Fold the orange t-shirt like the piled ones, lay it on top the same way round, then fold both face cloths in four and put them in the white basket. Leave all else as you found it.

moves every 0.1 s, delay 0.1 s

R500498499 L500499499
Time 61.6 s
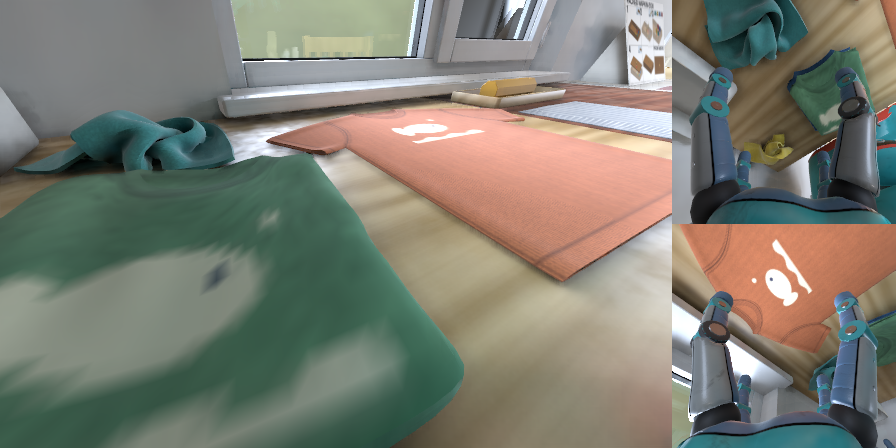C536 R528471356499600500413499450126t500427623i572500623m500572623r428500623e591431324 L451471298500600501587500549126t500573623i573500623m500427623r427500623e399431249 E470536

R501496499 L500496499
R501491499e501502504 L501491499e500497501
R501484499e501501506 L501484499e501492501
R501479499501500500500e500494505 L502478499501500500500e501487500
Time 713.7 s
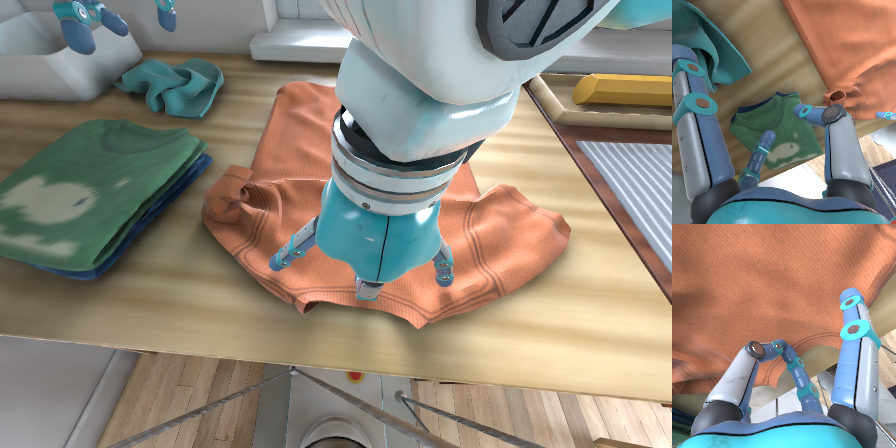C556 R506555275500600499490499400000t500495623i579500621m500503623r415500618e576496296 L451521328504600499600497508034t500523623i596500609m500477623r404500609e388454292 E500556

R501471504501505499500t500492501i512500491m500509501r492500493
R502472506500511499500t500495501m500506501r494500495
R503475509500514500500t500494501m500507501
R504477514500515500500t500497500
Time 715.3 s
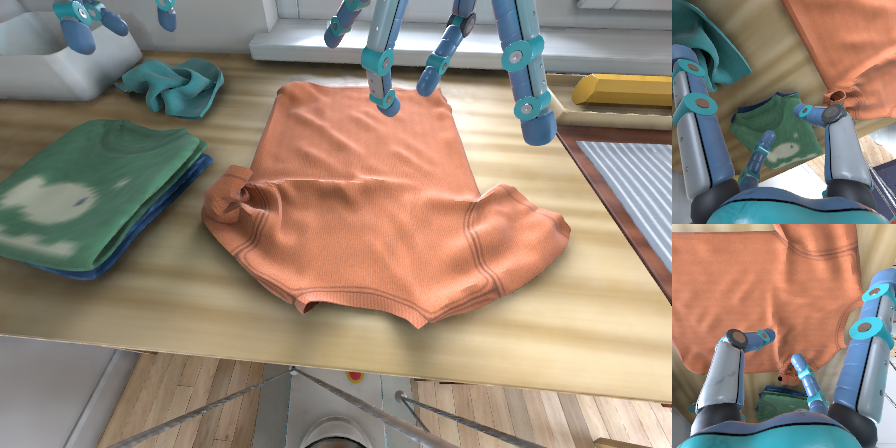C556 R516526302500600500422500437030t500478623i596500609m500522623r404500608e587480299 L451521328504600499600497508034t500523623i596500609m500477623r404500609e388454292 E500556

R505494519500515500500m500501500
R505495518500516500500m500501500
R505496518501516499500
R505496518501515499500
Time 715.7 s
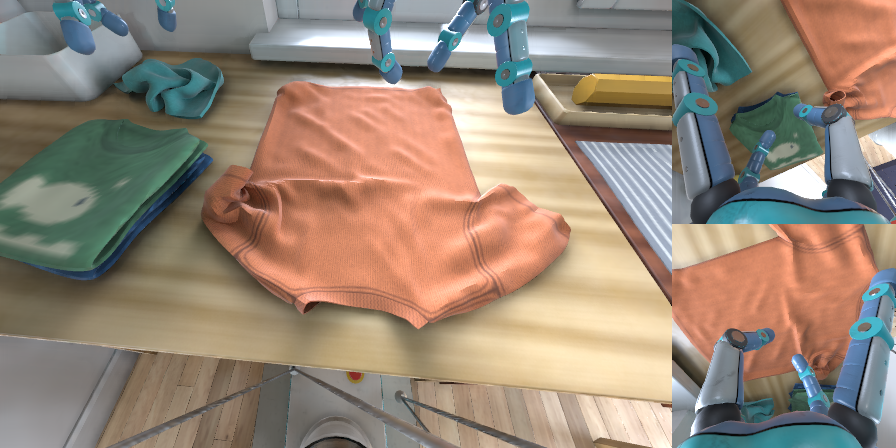C556 R518524311500600499410499457032t500477623i596500609m500523623r404500608e589479299 L451521328504600499600497508034t500523623i596500609m500477623r404500609e388454292 E500556

R504496517500514500500
R504497514500512500500t500499500m500501500
R503498510501509500500
R502499507501506500500
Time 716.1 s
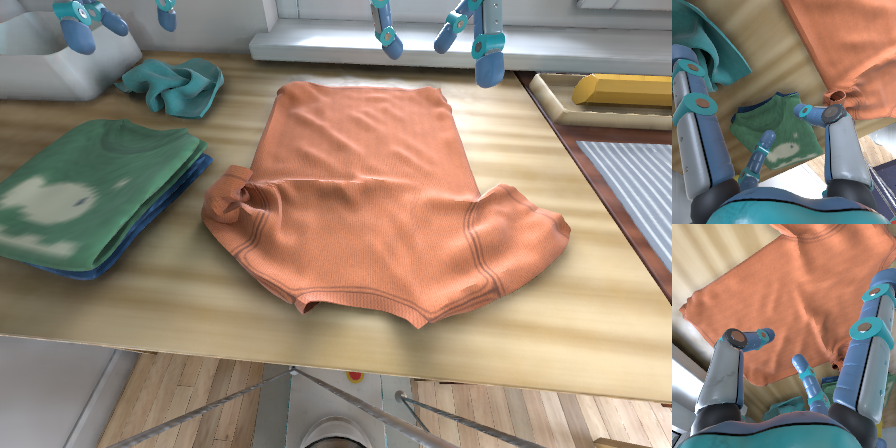C556 R520523318500600499403500477033t500477623i596500609m500523623r404500608e589478299 L451521328504600499600497508034t500523623i596500609m500477623r404500609e388454292 E500556

R501499504500503500500
hold
hold
hold
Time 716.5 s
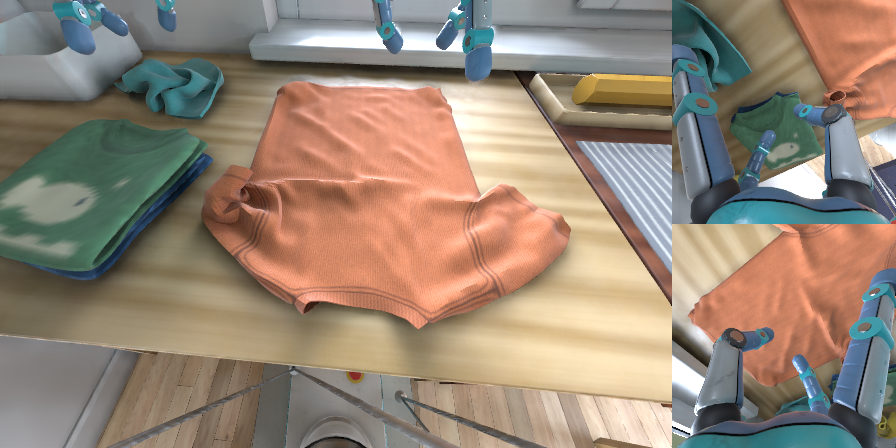C556 R521523320500600499401500483034t500476623i596500609m500524623r404500608e589478299 L451521328504600499600497508034t500523623i596500609m500477623r404500609e388454292 E500556

hold
B501500501
B509500510
B522500524
L499500502 B531501535
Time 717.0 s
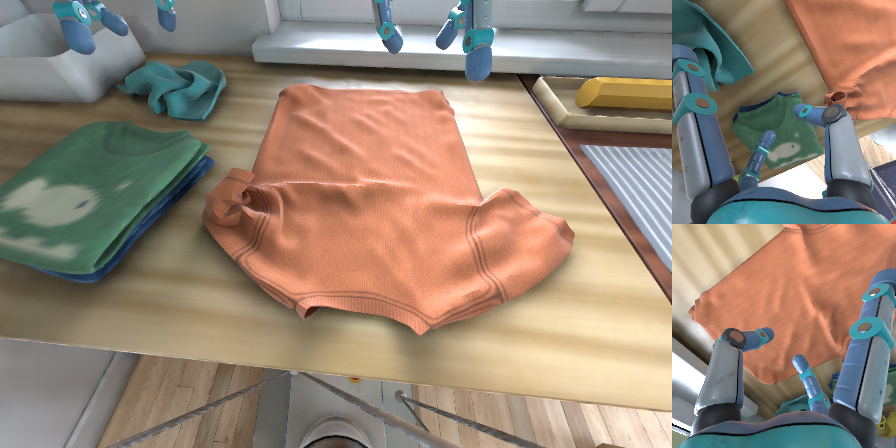C556 R521523320500600500402500483034t500476623i596500609m500524623r404500608e590478298 L451521328503600500600497508034t500523623i596500609m500477623r404500609e389454293 E500556

B530501536
B520502521
hold
hold
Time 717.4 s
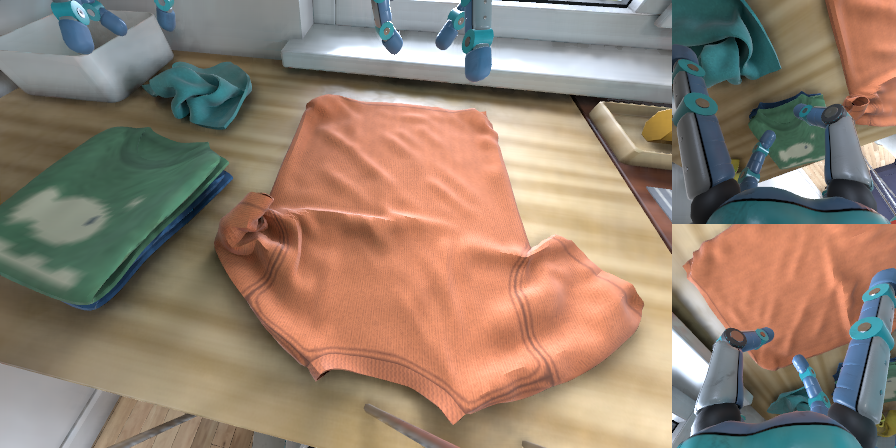C556 R521523320500600499401500483034t500476623i596500609m500524623r404500608e589477298 L451521327504600499600496508034t500523623i596500609m500477623r404500609e388454291 E500556

hold
hold
hold
R501498498
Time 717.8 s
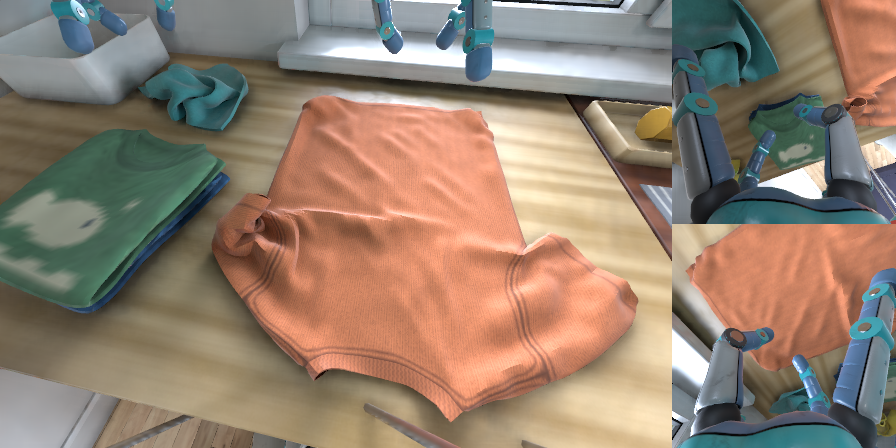C556 R521523320500600499401500483034t500476623i596500609m500524623r404500608e589478299 L451521328504600499600497508034t500523623i596500609m500477623r404500609e388454291 E500556

hold
L500499500
hold
Lm500499500 B500500500
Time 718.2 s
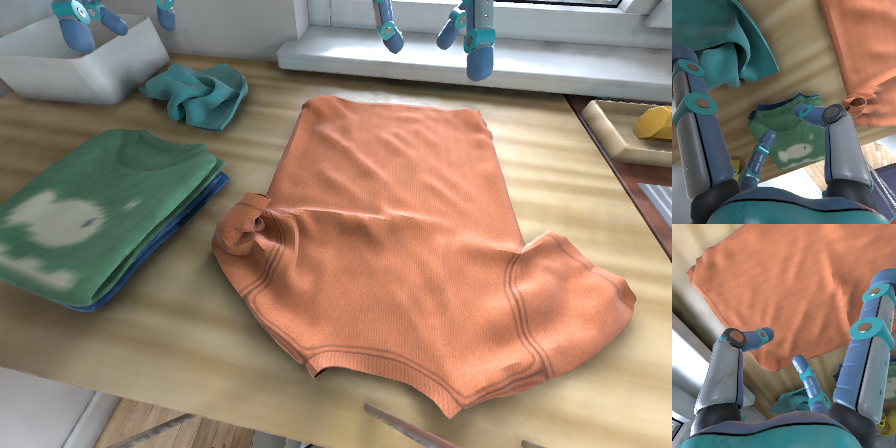C556 R521523320500600499401500483034t500476623i596500609m500524623r404500608e589478299 L451521328504600499600497508034t500523623i596500609m500477623r404500609e388454292 E500556

R498499501500501500500 L503498495500501500500t500501500
R496500504500504500500 L507498490500503500500
R492502507501507499500 L512499485500506500500t500501500m500499500
R489504510501509499500 L516500481501508501500
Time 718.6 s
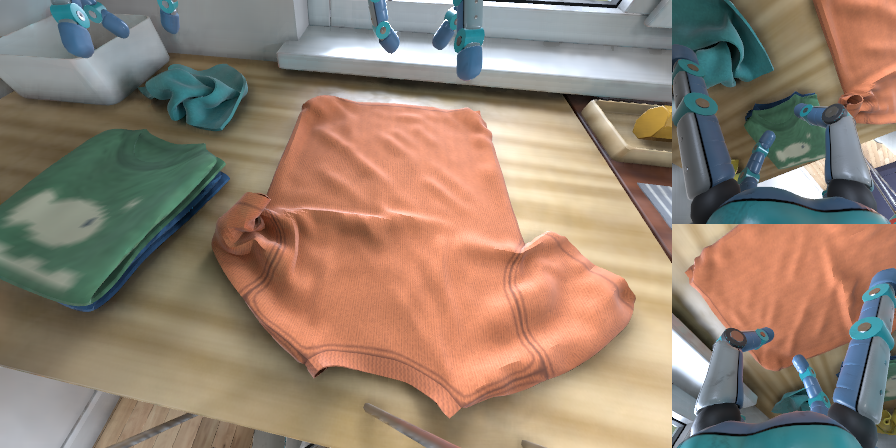C556 R520523322500600499401500487034t500476623i596500609m500524623r404500608e588478299 L453521325503600499600497505035t500524623i596500609m500476623r404500609e388454292 E500556

R486506513501511499500 L519501476501510501500t500502500m500498500
R484508515501513499500 L522503472500512501500t500501500m500499500
R482510516501514499500 L522504471500513501500t500503500m500497500
R480512516501514499500 L521505473500514501500t500501500m500499500
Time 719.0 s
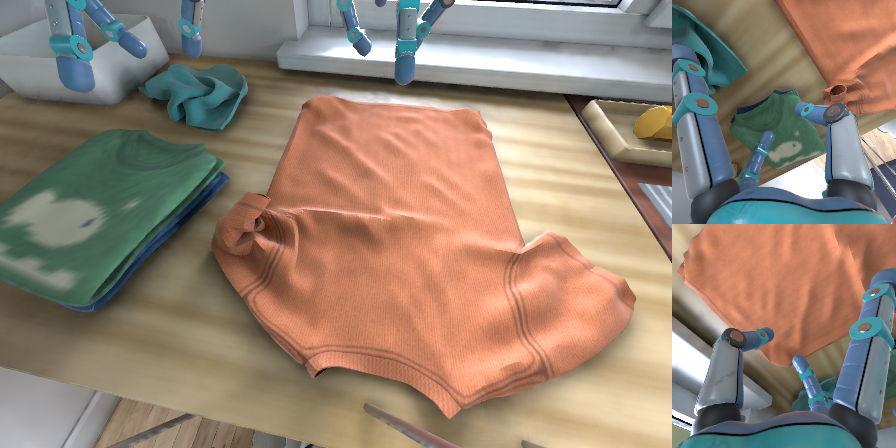C556 R513527328502600500400502504034t500476623i596500609m500524623r404500608e581479301 L462523315502600499599498489038t500526623i596500609m500475623r404500609e392454294 E500556

R480513515501514499500 L519506474500513501500t500503500m500497500
R479513514502515499500 L518507476501513501500
R479514513502512500500 L516508478500511500500
R479516513501508500500 L514509479500507500500
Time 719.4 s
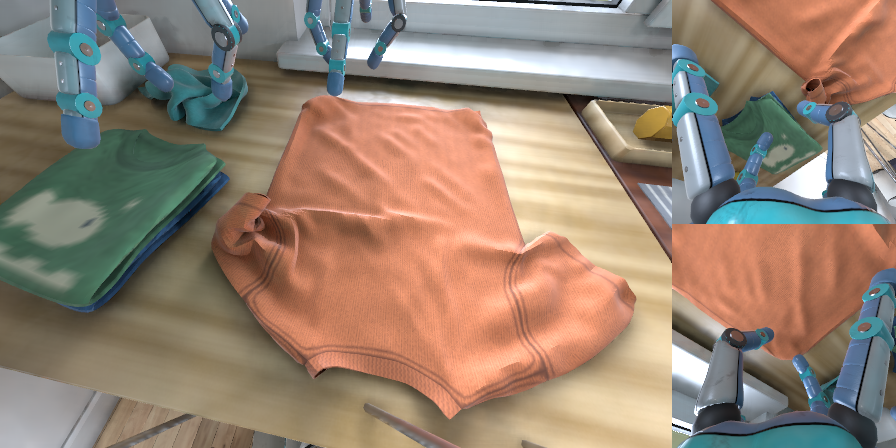C556 R505533335504600501403504526034t500476623i596500609m500524623r404500608e569481301 L470526304500600500595500469044t500529623i596500609m500472623r404500609e399456298 E500556

R478519513500506500500 L513512480500505500500
R477520512501505500500 L512514482500505500500
R478520511501505500500 L509515485500504500500
R480519509501504500500 L507514487500503500500e510509503
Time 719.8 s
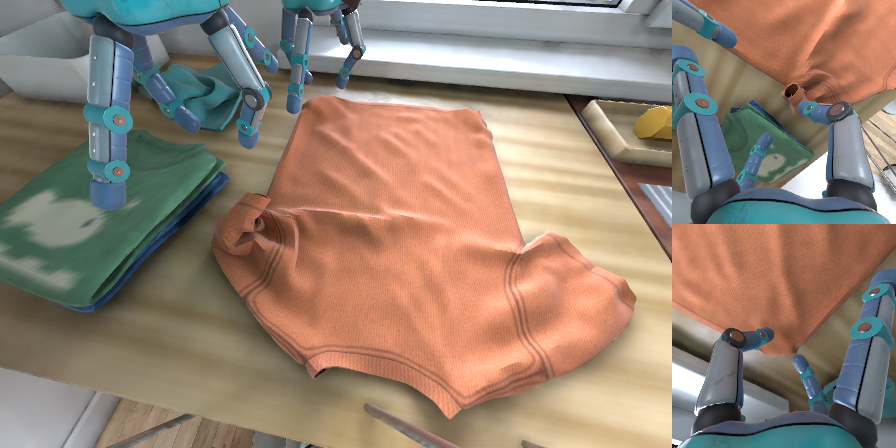C556 R495542340504600500406504534034t500476623i596500609m500524623r404500608e554483299 L475532296500600500592500462044t500529623i596500609m500471624r404500609e405460300 E500556

R484515507501503501500 L506512490500503500500e508506503
R489511505501502501500 L504509493500503500500
R493507503 L502505495
R496501501501501500500
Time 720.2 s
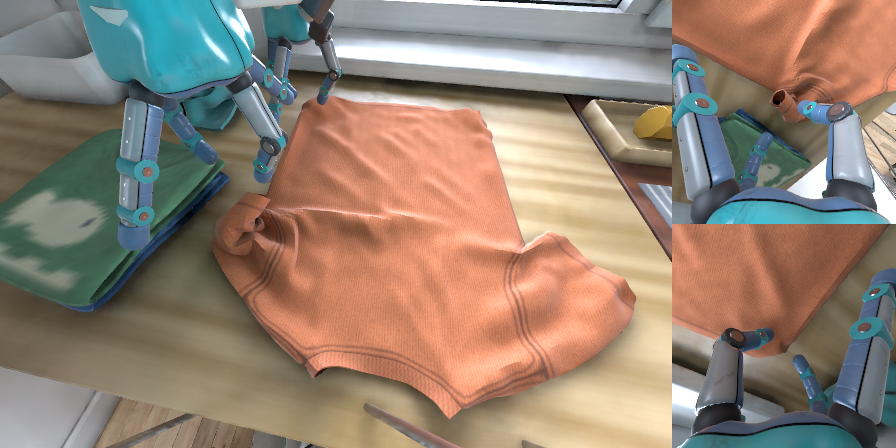C556 R489549343504600501408503538034t500476623i596500609m500524623r404500608e541484295 L477537293500600500591500458045t500529623i596500609m500471624r404500609e408464302 E500556

R499499499 L500499499
hold
Lt500499500m500502500
Lt500497499m500505498
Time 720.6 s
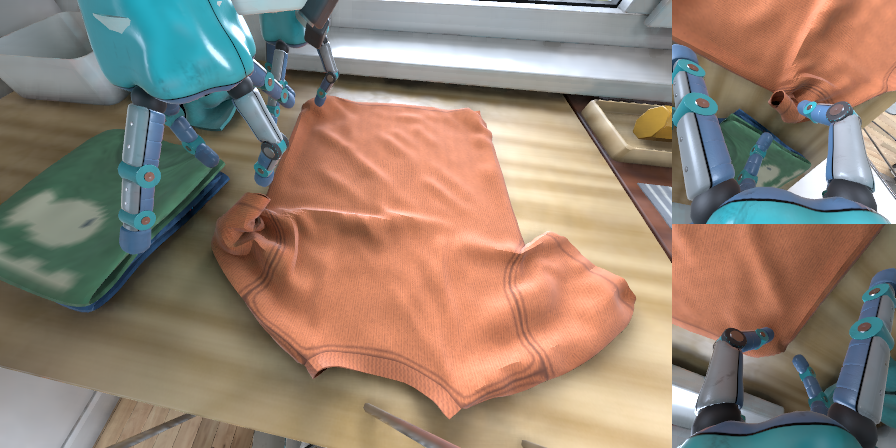C556 R489550344504600501408503539034t500476623i596500609m500524623r404500608e539484294 L477537293500600500591500458044t500529623i596500609m500471624r404500609e409464302 E500556

Lt500491497i499500501m500513495r503500502
Lt500499500i500500499m500502500r499500500
Lt500495499i499500501m500507498r501500501
Lt500501501i501500499m500497502r498500498
